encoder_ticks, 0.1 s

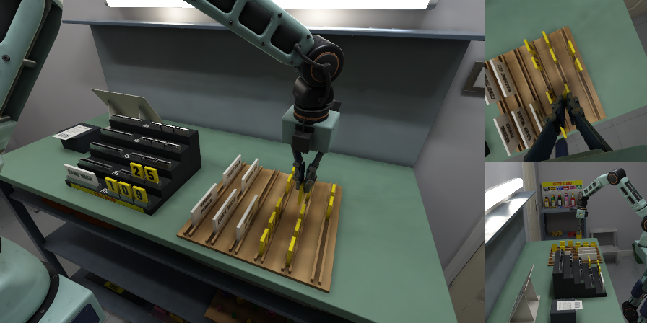R joints 20 32 -28 92 25 53 -49, 475 -349 157, 17 -4 -98, -14 -99 2, 7. Torso joints 373. Base. Camera -7 -391 505, 78 32 -53, 39 -92 1
2275,2409,1726,3098,2328,2649,1486,7,373,0,0,2048

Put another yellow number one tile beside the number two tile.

2176,2339,1684,3168,2290,2642,1642,0,372,0,0,2048
